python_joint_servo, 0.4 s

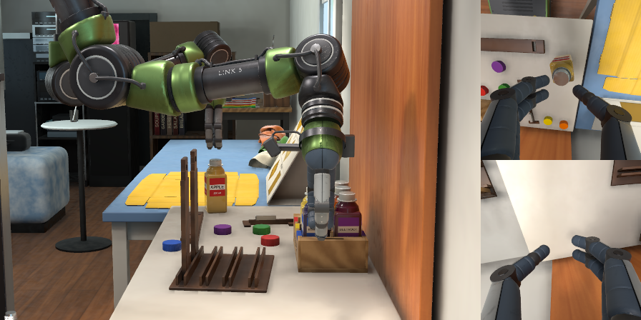R joints 13 19 80 -36 -92 -103, 568 -390 161, 1 7 -100, 7 100 7, 32, tips 0 -25 145, 12 24 147, -12 24 146. L joints 25 -9 117 -31 -89 -122, 369 409 178, 0 -7 -100, 4 100 -7, 34, tips 0 26 146, 12 -24 147, -12 -25 147. Torso joints 771. Base. Camera 475 -1487 425, -2 99 -15, 100 2 0
right.servo_j([0.229, 0.334, 1.399, -0.621, -1.606, -1.792])
right.gripper.move(0.032)
right.move_thumb(0.000, -0.025, 0.145)
right.move_index(0.012, 0.024, 0.147)
right.move_middle(-0.012, 0.024, 0.146)
left.servo_j([0.438, -0.164, 2.047, -0.548, -1.559, -2.127])
left.gripper.move(0.034)
left.move_thumb(0.000, 0.026, 0.146)
left.move_index(0.012, -0.024, 0.147)
left.move_middle(-0.012, -0.025, 0.147)
torso.move(0.771)
base.move(0.000, 0.000, 0.000)

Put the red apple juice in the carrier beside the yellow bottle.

right.gripper.move(0.031)
right.move_index(0.012, 0.023, 0.146)
left.servo_j([0.430, -0.173, 1.976, -0.556, -1.502, -2.084])
left.gripper.move(0.046)
left.move_thumb(0.000, 0.032, 0.146)
left.move_index(0.012, -0.031, 0.147)
left.move_middle(-0.012, -0.031, 0.147)
